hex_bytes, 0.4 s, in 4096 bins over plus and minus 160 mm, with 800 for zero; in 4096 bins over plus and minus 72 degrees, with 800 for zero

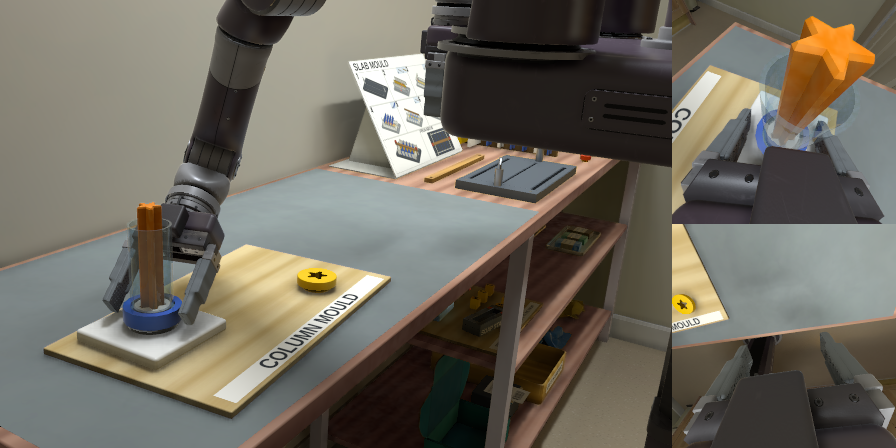R 184 165 1150, 0 100 0, 49 0 87, 94. L -200 358 765, -20 62 -76, -96 0 26, 86. Base. Camera 410, 1 31 95, 100 -5 0

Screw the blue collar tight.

8008008008008008000007FA8067F47FF7FB7F9665800800800
